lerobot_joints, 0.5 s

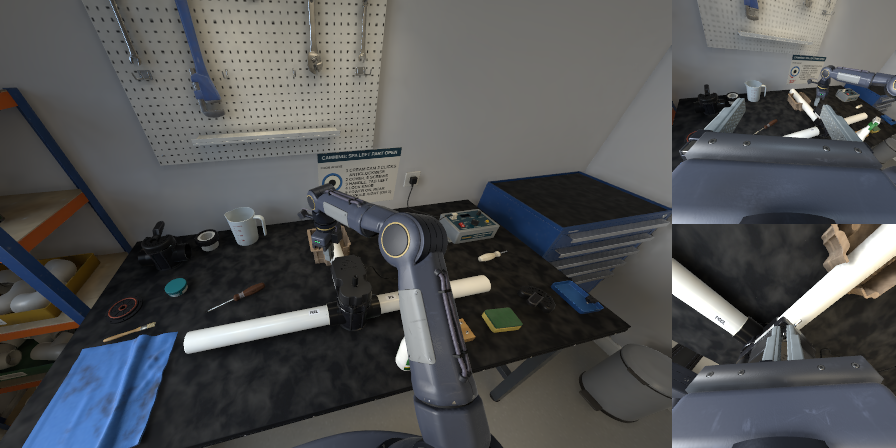R joints -11 54 6 54 -27 81 150, 609 -125 184, -3 -6 -100, 78 -63 2, 8. L joints 21 -34 -27 107 51 78 97, 283 364 503, 86 -47 -18, -46 -88 11, 110. Torso joints 576. Base. Camera 56 -19 744, 78 -18 -60, -23 -97 0
{"right_j1.pos": -11.0, "right_j2.pos": 54.0, "right_j3.pos": 5.6, "right_j4.pos": 54.4, "right_j5.pos": -27.4, "right_j6.pos": 80.9, "right_j7.pos": 150.5, "right_grip.pos": 7, "left_j1.pos": 21.5, "left_j2.pos": -33.8, "left_j3.pos": -26.7, "left_j4.pos": 107.1, "left_j5.pos": 51.3, "left_j6.pos": 77.8, "left_j7.pos": 96.7, "left_grip.pos": 100, "t1.pos": 575.8, "forward.pos": 0.0, "left.pos": 0.0, "turn_left.pos": 0.0}

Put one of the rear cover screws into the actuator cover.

{"right_j1.pos": -9.9, "right_j2.pos": 54.7, "right_j3.pos": 6.7, "right_j4.pos": 55.7, "right_j5.pos": -28.4, "right_j6.pos": 79.4, "right_j7.pos": 151.2, "right_grip.pos": 5, "left_j1.pos": 21.5, "left_j2.pos": -33.8, "left_j3.pos": -26.7, "left_j4.pos": 107.1, "left_j5.pos": 51.2, "left_j6.pos": 77.7, "left_j7.pos": 96.7, "left_grip.pos": 100, "t1.pos": 575.9, "forward.pos": 0.0, "left.pos": 0.0, "turn_left.pos": 0.0}
